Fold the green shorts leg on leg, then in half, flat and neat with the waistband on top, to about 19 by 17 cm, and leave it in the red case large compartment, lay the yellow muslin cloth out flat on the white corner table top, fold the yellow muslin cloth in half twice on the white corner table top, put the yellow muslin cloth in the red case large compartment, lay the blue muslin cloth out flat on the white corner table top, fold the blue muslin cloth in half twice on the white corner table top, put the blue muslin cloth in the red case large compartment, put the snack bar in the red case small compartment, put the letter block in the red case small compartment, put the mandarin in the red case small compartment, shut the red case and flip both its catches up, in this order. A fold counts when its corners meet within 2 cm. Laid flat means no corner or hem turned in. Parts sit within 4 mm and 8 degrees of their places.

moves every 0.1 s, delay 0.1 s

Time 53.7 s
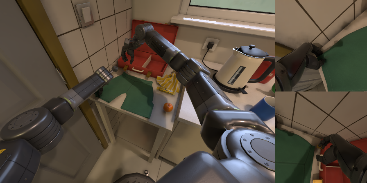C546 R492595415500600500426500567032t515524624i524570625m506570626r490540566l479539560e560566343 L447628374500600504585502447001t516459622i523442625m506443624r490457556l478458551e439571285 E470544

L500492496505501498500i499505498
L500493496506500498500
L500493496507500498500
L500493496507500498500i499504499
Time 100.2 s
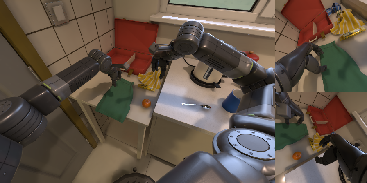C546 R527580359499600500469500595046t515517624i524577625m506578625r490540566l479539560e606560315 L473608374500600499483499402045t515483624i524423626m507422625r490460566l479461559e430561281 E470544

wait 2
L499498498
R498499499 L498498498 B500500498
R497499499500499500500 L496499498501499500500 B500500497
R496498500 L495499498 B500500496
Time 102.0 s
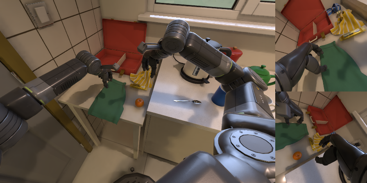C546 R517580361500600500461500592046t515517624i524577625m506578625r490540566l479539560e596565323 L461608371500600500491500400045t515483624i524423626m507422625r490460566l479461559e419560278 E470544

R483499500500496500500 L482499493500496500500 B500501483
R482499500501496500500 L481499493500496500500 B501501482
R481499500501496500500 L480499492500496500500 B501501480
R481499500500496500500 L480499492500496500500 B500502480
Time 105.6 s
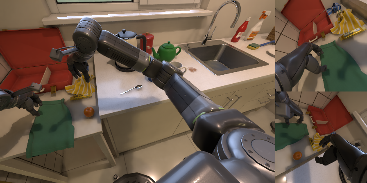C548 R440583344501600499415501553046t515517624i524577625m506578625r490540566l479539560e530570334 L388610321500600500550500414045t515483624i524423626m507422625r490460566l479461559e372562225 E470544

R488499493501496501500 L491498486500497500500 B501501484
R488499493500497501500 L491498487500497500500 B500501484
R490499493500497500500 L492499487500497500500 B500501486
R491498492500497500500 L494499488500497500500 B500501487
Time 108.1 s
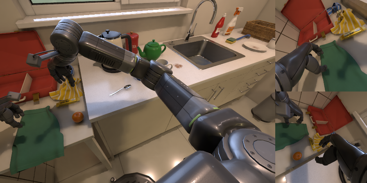C546 R426579340500600500409500542046t515517624i524577625m506578625r490540566l479539560e519565336 L378607310500600500561500420045t515483624i524423626m507422625r490460566l479461559e373576216 E470544

L502499500e514533508
Le516533510
Le518533511
Le521533513
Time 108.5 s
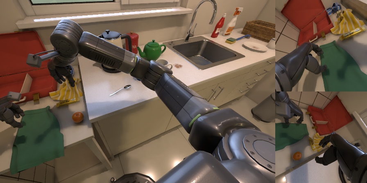C546 R425581344500600500410500543046t515517624i524577625m506578625r490540566l479539560e518566339 L376608315501600500560500420045t515483624i524423626m507422625r490460566l479461559e377591224 E470544

Le524532515
Le526531516
Le528529518
Le529526520
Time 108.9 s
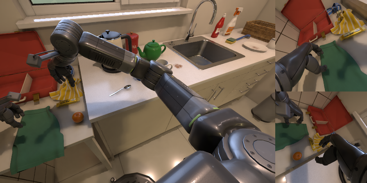C546 R425581344500600500410500543046t515517624i524577625m506578625r490540566l479539560e517566339 L376608315501600500560500420045t515483624i524423626m507422625r490460566l479461559e387603230 E470544

Le527521518
hold
hold
hold
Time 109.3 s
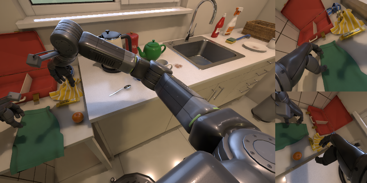C546 R425580344500600500410500543046t515517624i524577625m506578625r490540566l479539560e517566339 L376608315501600500560499420045t515483624i524423626m507422625r490460566l479461559e394609234 E470544

hold
R501498499 L501497499e500502503
Re498503502 Le499505506
Re496505503 Le497508508
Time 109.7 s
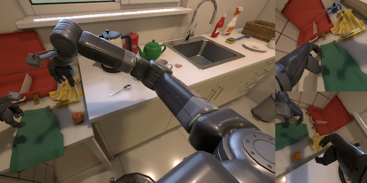C546 R426579340500600500409500542046t515517624i524577625m506578625r490540566l479539560e519565336 L378607310500600500561500421045t515483624i524423626m507422625r490460566l479461559e397608231 E470544

R501497500e495507504 L501498500e495509510
Re494508504 Le493510512
Re494509505 Le493512513
R502498499e494510505 Le492512513
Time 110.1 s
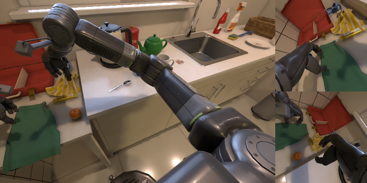C547 R426573338500600500409500542046t515517624i524577625m506578625r490540566l479539560e517563335 L379601308500600500561500421045t515483624i524423626m507422625r490460566l479461559e395607232 E470544

R502498499e494509505 Le493511512
R501499499e495508504 L501499500e494509510
Re496506503 Le496506508
R501500500
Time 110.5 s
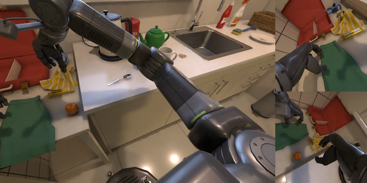C549 R432566334500600500409500542046t515517624i524577625m506578625r490540566l479539560e520559333 L384594305500600500560500420045t515483624i524423626m507422625r490460566l479461559e397603233 E470544

R502499500
hold
hold
hold
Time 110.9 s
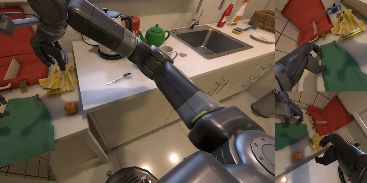C549 R430562333500600500410500543046t515517624i524577625m506578625r490540566l479539560e518555331 L382590303500600500560500420045t515483624i524423626m507422625r490460566l479461559e395599232 E470544

R501500500
E501500
E515496
E542488
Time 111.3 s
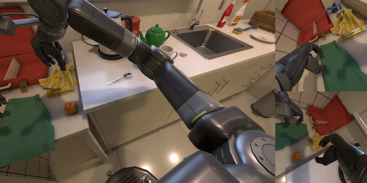C550 R430562333500600500410500543046t515517624i524577625m506578625r490540566l479539560e519555331 L382590303500600500560500420045t515483624i524423626m507422625r490460566l479461559e395599232 E470543

E576478
L501499499 E607469
E627463
E633461
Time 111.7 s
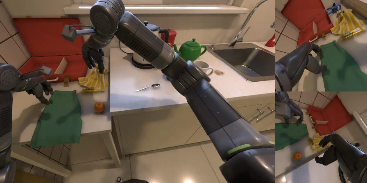C545 R460564346500600500424500565046t515517624i524577625m506578625r490540566l479539560e545557322 L405592330500600500537500407045t515483624i524423626m507422625r490460566l479461559e399602258 E493537

E622464
E596472
E560483
hold
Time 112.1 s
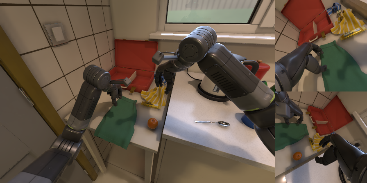C536 R525566349500600500467500594046t515517624i524577625m506578625r490540566l479539560e586559285 L470594363500600500485500401045t515483624i524423626m507422625r490460566l479461559e428604304 E519529

hold
hold
hold
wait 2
L504499503500501500500m500501500
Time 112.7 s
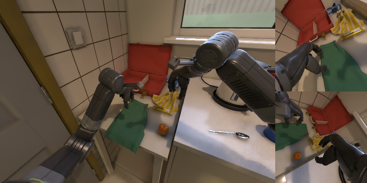C535 R538569346500600500475500597046t515517624i524577625m506578625r490540566l479539560e594562277 L485597363500600500477500403045t515483624i524423626m507422625r490460566l479461559e438607308 E521529

L508500509500503500500
L513501516500505500500
L516503520500506500500
L517506521501507500500
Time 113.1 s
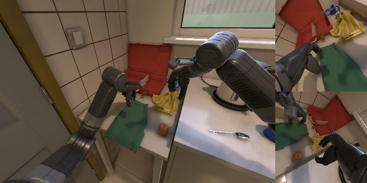C535 R538569346500600500475500597046t515517624i524577625m506578625r490540566l479539560e594562277 L489598370500600499471499404045t515483624i524423626m507423625r490460566l479461559e441605310 E521529

L517508521501507500500
L515509519501507500500
L513510517501507499500
L512513515501507499500
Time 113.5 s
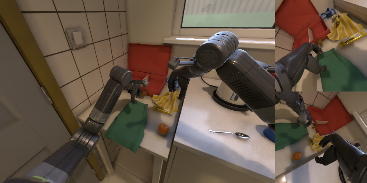C535 R538569345500600500475500597046t515517624i524577625m506578625r490540566l479539560e594562277 L496603379500600499461499408045t515483624i524423626m507423625r490460566l479461559e444603312 E521529

L510515514501506500500
L509518513501506500500
L508521511500506500500
L506520508500505500500
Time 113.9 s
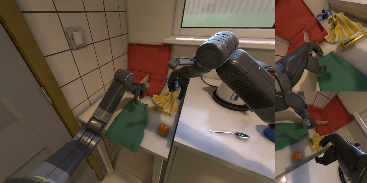C535 R538569345500600500475500597046t515517624i524577625m506578625r490540566l479539560e594562277 L499610384500600499454499411045t515483624i524423626m507423625r490460566l479461559e446603312 E521529

L504515504501504500500
L502507501
hold
hold
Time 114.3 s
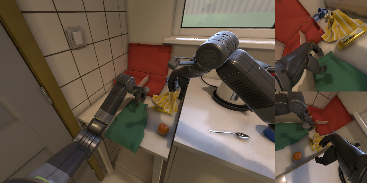C535 R538569345500600500475500597046t515517624i524577625m506578625r490540566l479539560e594562277 L500614385500600500451500413045t515483624i524423626m507423625r490460566l479461559e446604311 E521529

hold
hold
hold
L502498499
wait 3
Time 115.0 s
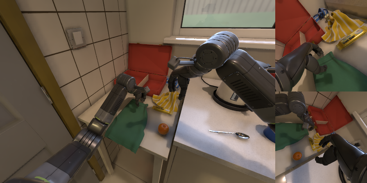C535 R538569345500600500475500597046t515517624i524577625m506578625r490540566l479539560e594562277 L500614385500600500451500413045t515483624i524423626m507423625r490460566l479461559e446604311 E521529

L501500499
L501501499
L500503498
L500503498
L500503499
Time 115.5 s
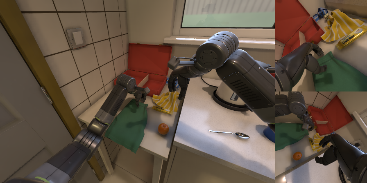C535 R538569345500600500475500597046t515517624i524577625m506578625r490540566l479539560e594562277 L500615385500600500451500413045t515483624i524423626m507423625r490460566l479461559e446605310 E521529

L500502499
L500503499
L500503499
L500503499
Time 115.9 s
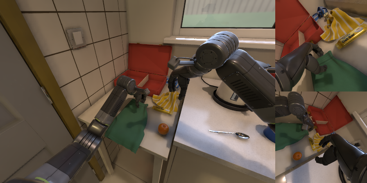C535 R538569345500600500475500597046t515517624i524577625m506578625r490540566l479539560e594562277 L500617385500600500451500413045t515483624i524423626m507423625r490460566l479461559e446605310 E521529

L500503499
L500503499
L500503499
L500504499
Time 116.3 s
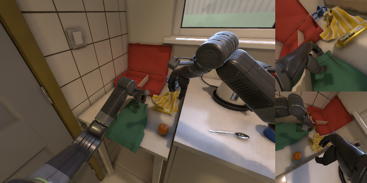C535 R538569345500600500475500597046t515517624i524577625m506578625r490540566l479539560e594562277 L500618385500600500451500413045t516483624i524423626m507423625r490460566l479461559e446606310 E521529

L500499499t499500501
hold
hold
Lt499500500
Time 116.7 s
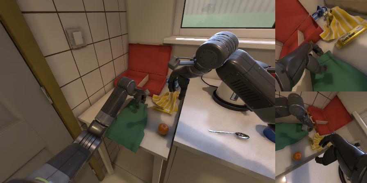C535 R538569346500600500475500597046t515517624i524577625m506578625r490540566l479539560e594562277 L500618386500600500451500413045t515483625i524423626m507423625r490460566l479461559e446606310 E521529

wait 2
L500500499499500500500
L500500499497500501500
L501501499496500501500
hold
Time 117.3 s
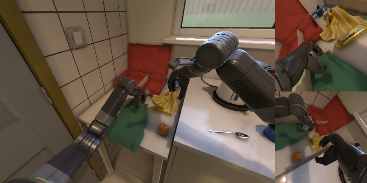C535 R538569346500600500475500597046t515517624i524577625m506578625r490540566l479539560e594562277 L500618386499600497451497413044t515483625i524423626m507423625r490460566l479461559e447605311 E521529

L500501499
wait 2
L499502499
Lt500499500i500501500m500501500
L499502498t501491499i500505499m499504499r500500499l500500499
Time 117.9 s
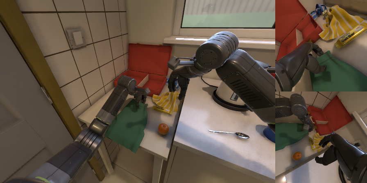C535 R538569346500600500475500597046t515517624i524577625m506578625r490540566l479539560e594562277 L500619386499600496451496413044t515483625i524423626m507424625r490460566l479461559e447604311 E521529

L498502497t501484497i499508499m499507498r500500497l501500497
L498502496t502479495i499510498m500510497
L498502497t502481495i499508498m500508498r500500497l501499497
L499501497t502486497i500507499m500507499r500500497
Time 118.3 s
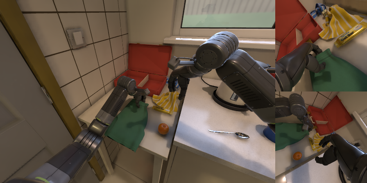C535 R539569346500600500475500597046t515517624i524577625m506578625r490540566l479539560e594562277 L500619385499600496451496413018t516466621i523433624m506433623r490460563l479461556e447605311 E521529

L499500497t501491498i500506499m500505499r500500497l500500498
L499501496t501493499i500505500m500505500r500500497l500500498
L498501496t501493498i500505499m500505499r500500497l500500498
L498501496t501493498i500505499m500505499l500499498
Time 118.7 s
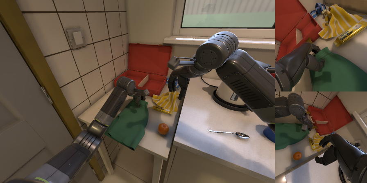C535 R538569346500600500475500597046t515517624i524577625m506578625r490540566l479539560e594562277 L499619384499600496451496413006t516460620i523438624m506438623r491460559l479460553e446606310 E521529

L499502496t501493498i500505499m500505499r499499498l500499498
L499502496i499505499
L499502496t500493498i499505499l500499499
Li499506499m499506499r500499499
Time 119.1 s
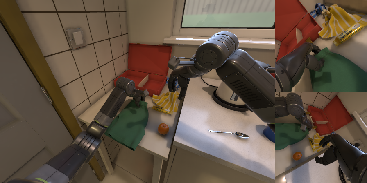C535 R538569346500600500475500597046t515517624i524577625m506578625r490540566l479539560e594562277 L499619383499600496451496413004t516458620i523439624m506439623r490459557l479459552e445607309 E521529

Lt501492498l500499499
Li499507498r500498499
L499503498t501491497m500506498
Lt501491497i499508498m500507498
L499503498
hold
Lt501490497
Lm500507497
Li499508498m500508497
L500499499500500500500t501489496
